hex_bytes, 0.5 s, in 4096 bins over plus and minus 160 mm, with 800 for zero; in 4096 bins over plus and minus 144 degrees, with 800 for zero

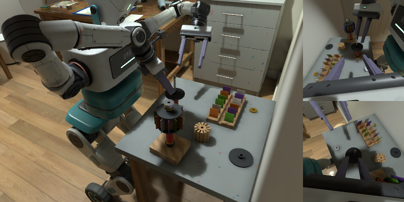R 29 508 731, 40 90 19, 42 0 -91, 36. L 126 480 858, -28 60 -75, -94 0 35, 74. Base. Camera 652, -4 61 79, 100 7 0

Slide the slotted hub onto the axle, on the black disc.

51D99E54185A8ED77EB8B9AD507C478197627E66C3800800800
